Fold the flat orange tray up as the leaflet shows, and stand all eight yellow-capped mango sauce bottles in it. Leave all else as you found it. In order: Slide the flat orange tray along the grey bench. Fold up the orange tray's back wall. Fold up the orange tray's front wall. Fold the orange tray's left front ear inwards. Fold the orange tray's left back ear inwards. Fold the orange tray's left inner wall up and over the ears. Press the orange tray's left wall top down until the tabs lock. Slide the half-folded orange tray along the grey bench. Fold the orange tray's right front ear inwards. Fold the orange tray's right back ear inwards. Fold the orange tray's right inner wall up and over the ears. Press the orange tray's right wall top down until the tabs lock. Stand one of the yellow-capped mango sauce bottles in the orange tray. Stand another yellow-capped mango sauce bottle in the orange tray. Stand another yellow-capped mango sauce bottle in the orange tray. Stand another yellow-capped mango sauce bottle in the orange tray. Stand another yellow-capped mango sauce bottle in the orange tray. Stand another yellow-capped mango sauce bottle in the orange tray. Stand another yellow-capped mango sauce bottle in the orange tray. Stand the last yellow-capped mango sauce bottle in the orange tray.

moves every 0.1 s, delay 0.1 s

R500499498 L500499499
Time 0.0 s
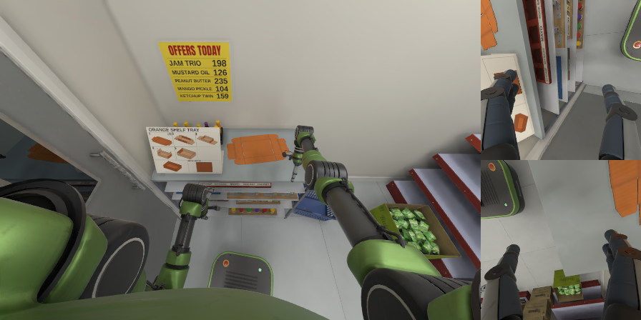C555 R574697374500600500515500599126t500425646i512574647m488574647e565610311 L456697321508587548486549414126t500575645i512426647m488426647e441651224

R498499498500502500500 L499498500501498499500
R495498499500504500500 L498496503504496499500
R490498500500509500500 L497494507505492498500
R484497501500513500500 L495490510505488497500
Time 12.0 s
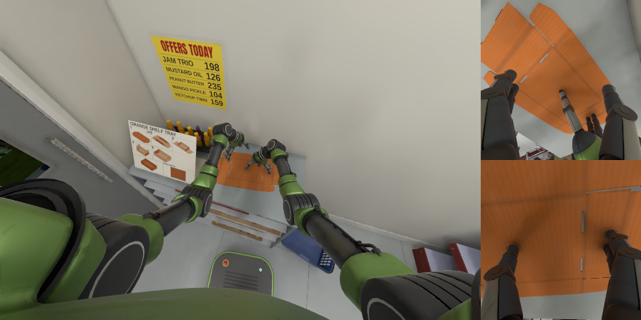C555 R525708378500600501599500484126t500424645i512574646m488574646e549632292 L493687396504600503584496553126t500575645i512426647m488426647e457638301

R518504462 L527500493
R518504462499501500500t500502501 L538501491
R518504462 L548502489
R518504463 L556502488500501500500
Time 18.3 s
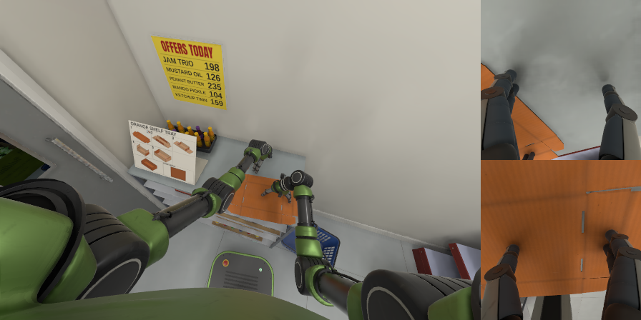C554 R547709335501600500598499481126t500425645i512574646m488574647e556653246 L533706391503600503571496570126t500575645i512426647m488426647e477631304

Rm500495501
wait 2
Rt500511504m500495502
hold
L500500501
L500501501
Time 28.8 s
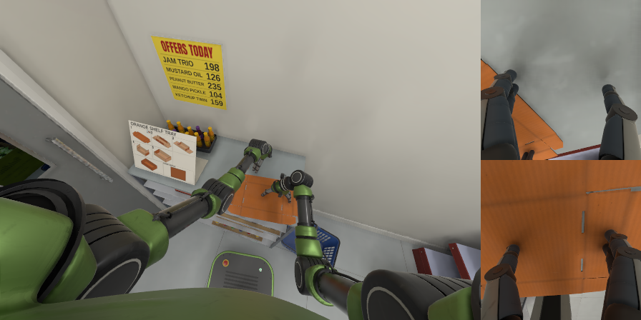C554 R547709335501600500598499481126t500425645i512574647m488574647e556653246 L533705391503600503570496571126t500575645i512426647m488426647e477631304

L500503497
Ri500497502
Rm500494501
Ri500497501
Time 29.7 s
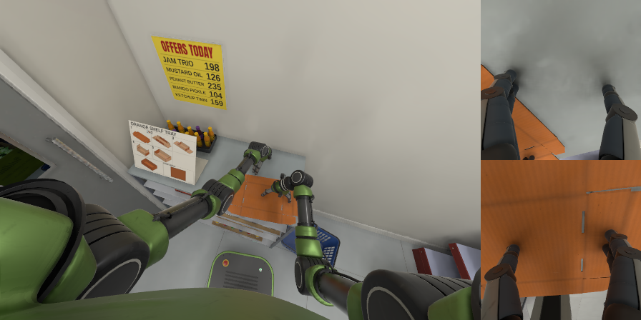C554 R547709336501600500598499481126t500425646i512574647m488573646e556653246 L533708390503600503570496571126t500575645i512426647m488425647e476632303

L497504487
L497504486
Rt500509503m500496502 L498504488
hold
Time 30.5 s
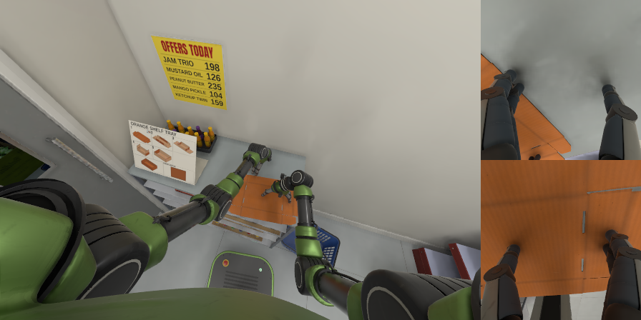C554 R548709335501600500598499481126t500426646i512574646m488574647e556653246 L532707386502600503572496570126t500575645i512426647m488434649e475635299

L500488492m500485494
Ri500496502 L499484490m500483493
Rt500508504 L499483488m500481492
L499484489m500479491
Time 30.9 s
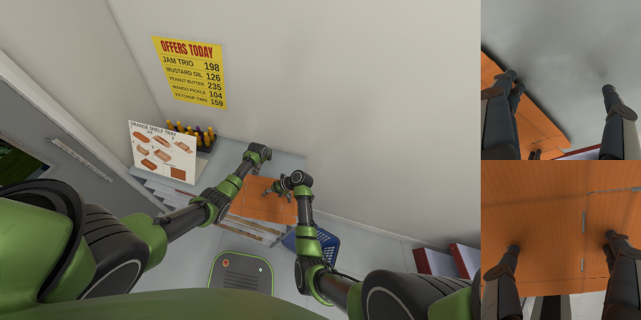C554 R547708335501600500598499482126t500425645i512574646m488574647e556653246 L532703385503600505571495570126t500575645i512426647m488435650e473637296

L500485494m500478491
Rt500508503 L501486501m500478490
Rm500497501 L501490509m500490496
L502495514m500506503
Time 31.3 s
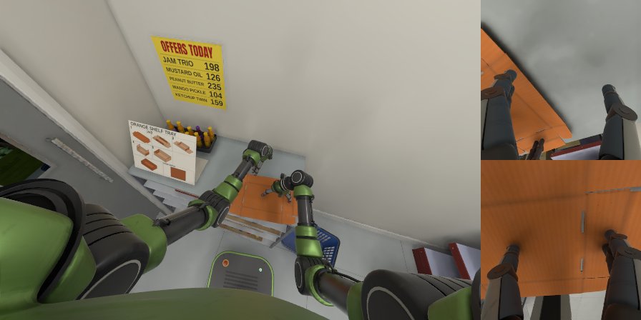C554 R547708336501600500598499482126t500425646i512573647m488573647e556653247 L532698383503600503571495571126t500575645i512426647m488417642e473638295

L502508515m500511505
Ri500497501 L503516517m500510504
L502524514
Rm500498501 L502525509m500502501
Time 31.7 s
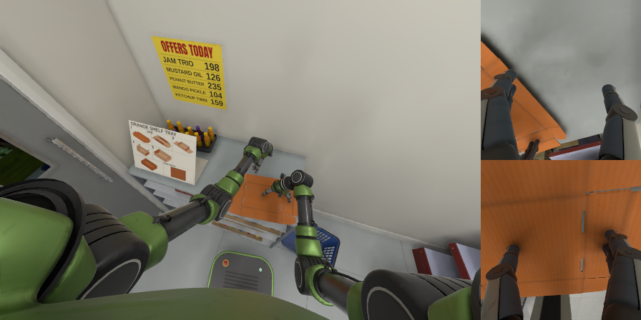C554 R547708336501600500598499481126t500425646i512574647m488573647e556653247 L532699389503600503570496571126t500575645i512426647m488424645e475634300

L501522502
L500516497
Rt500508502 L500508496
hold
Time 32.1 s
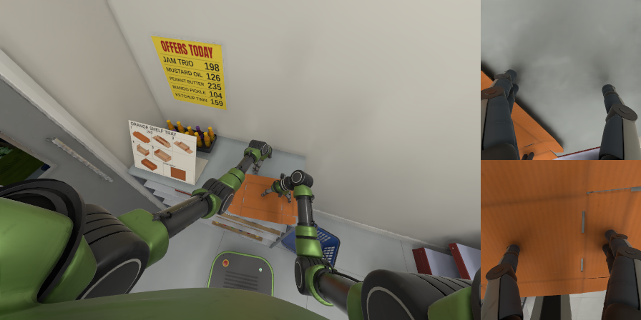C554 R547708335501600500598499482126t500425646i512574647m488574647e556653246 L533706390503600503570496571126t500575645i512426647m488426646e477631304

L500501499
hold
Rt500508503
Rm500498500 L500500499
L499500495
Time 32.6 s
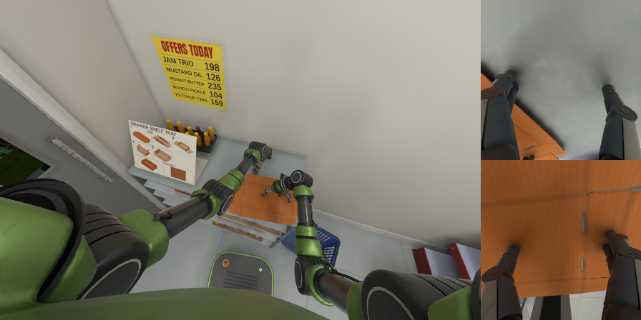C554 R547709335501600500598499481126t500425645i512574646m488574647e556653247 L533707390503600503570496571126t500575645i512426647m488426646e476632303

Rt500508504 L498499490
Rm500498501 L497496487
L497491487
L497489485
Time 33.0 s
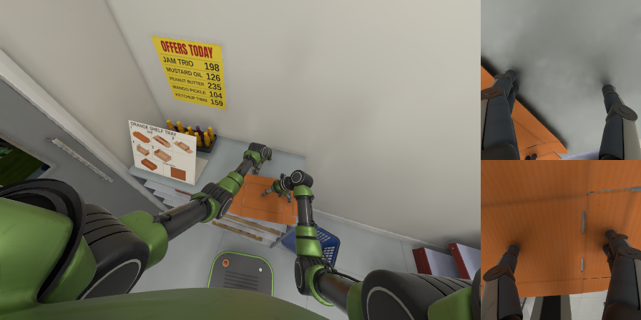C554 R547709335501600500598499482126t500425645i512574646m488574646e556653246 L532707387503600504570495571126t500575645i512426647m488427647e475634300

L497489481
L496490475m500492497
L496493470m500488496
L495497465m500483494
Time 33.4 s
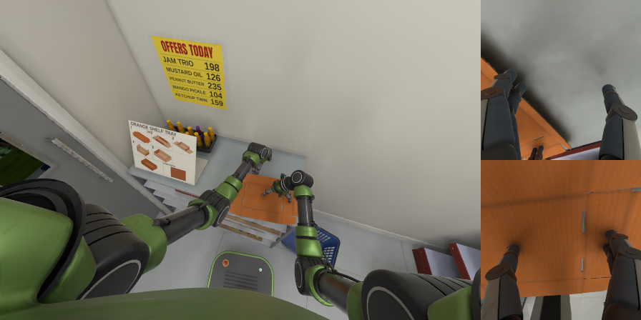C554 R548709335500600500598500482126t500425646i512574646m488574646e556653246 L531702383503600504571495570126t500575645i512426647m488438650e472639294

L494500466m500483493
L494503471m500487494
Rt500508503i500497502m500498501 L495508476
L497513483m500487495
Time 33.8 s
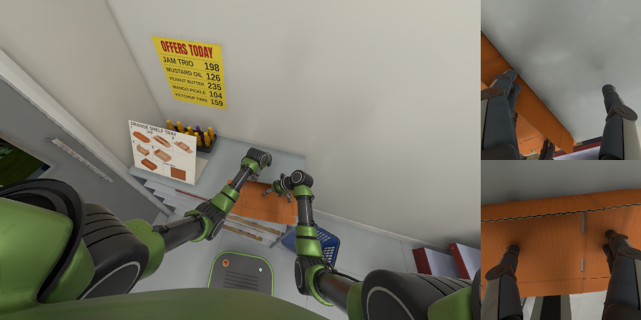C554 R547708336501600500598499482126t500425646i512574646m488574646e556653247 L529701372503600504571495571126t500575645i512426647m488429648e468644285

L498515489m500489495
L499513494
L498512494
Lm500491496
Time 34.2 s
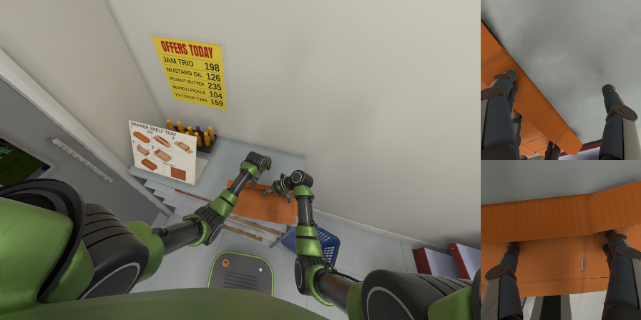C554 R547709336501600500598499482126t500425646i512574647m488574647e556653247 L529703369503600503571496571126t500575645i512426647m488425646e467646283

hold
Ri500496501
Rt500507502 L498508495m500491497
Rm500499501 L499502497
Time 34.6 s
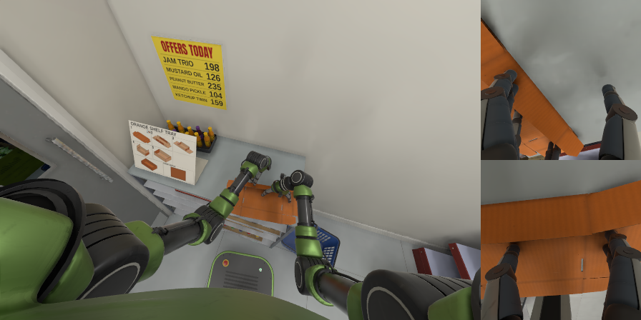C554 R547709336501600500598499482126t500425646i512574647m488574647e556653247 L529703369502600502571497571126t500575645i512426647m488426646e468645284

L499494499
Ri500497501 L500485505m500491496
Rt500507503 L502477511
L502471513m500496497
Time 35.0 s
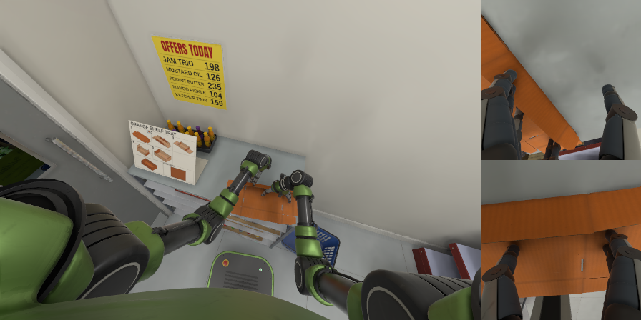C554 R547708336501600500598499482126t500425645i512574647m488574647e556653247 L529700369502600502571497571126t500575645i512426647m488420645e467645283

L501469508m500499499
L498474499m500503501
L495481489m500506503
L489490476501502499500m500507503
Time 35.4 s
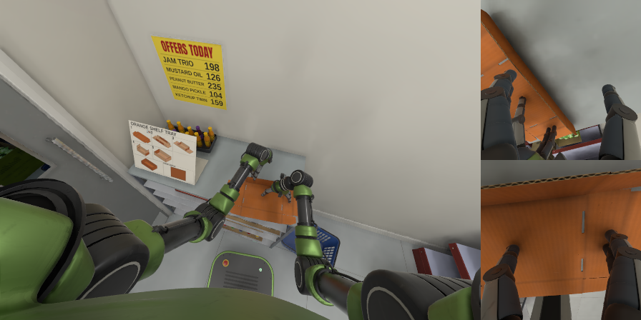C554 R547709336501600500598499481126t500425645i512574647m488574647e556653247 L529690371503600503570496571126t500575645i512426647m488420644e468644286

L484496465501503499500
Rt500507504 L478499454501504499500
L475500447501504499500
L473501443501505499500
